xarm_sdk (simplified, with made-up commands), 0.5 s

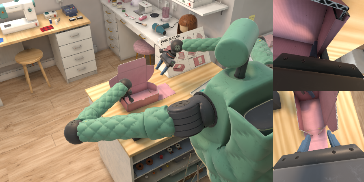R 780 -85 180, 11 57 -81, 99 -1 13, 56. L 799 217 35, 44 -1 -90, 1 100 0, 9. Base. Camera -519 751 1251, 70 -35 -63, -48 -88 -4
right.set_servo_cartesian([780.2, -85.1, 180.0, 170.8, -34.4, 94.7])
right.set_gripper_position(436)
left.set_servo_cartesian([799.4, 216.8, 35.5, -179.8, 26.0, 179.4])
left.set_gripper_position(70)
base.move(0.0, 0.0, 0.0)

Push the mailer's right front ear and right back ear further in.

right.set_servo_cartesian([765.9, -92.9, 66.4, 172.1, -21.4, 92.3])
right.set_gripper_position(489)
left.set_servo_cartesian([799.2, 216.5, 33.1, -179.9, 25.9, 179.4])
left.set_gripper_position(0)
base.move(0.1, 0.0, -0.1)
